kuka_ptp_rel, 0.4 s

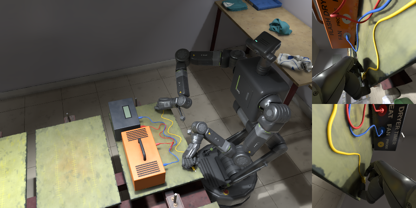R joints 85 30 -109 105 33 -105 67, 485 -226 5, -3 -71 -70, 100 -4 0, 11, tips 18 28 107, 17 66 108, 6 43 74, -10 40 66, -21 39 59. L joints 21 6 -27 110 -45 -109 2, 438 257 5, -17 69 -71, -97 -25 0, 12, tips 18 -27 106, 17 -66 108, 6 -43 74, -10 -41 66, -21 -39 59. Torso joints 302. Base. Camera 824 905 1286, -17 -66 -73, -97 25 1

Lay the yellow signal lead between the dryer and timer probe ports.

R: PTP_REL {A1 -0.37, A2 -0.11, A3 -0.15, A4 -0.50, A5 -0.31, A6 0.37, A7 0.05}
R: GRIP(8.9)
R: SET_thumb({thumb_x 0.3, thumb_y 3.3, thumb_z -0.5})
R: SET_index({index_x 1.1, index_y -2.9, index_z 0.1})
L: PTP_REL {A1 -0.21, A2 0.05, A3 0.04, A4 -0.36, A5 0.09, A6 0.41, A7 0.38}
L: GRIP(9.9)
L: SET_thumb({thumb_x 0.1, thumb_y -3.3, thumb_z 0.2})
L: SET_index({index_x -0.5, index_y 3.4, index_z 0.2})
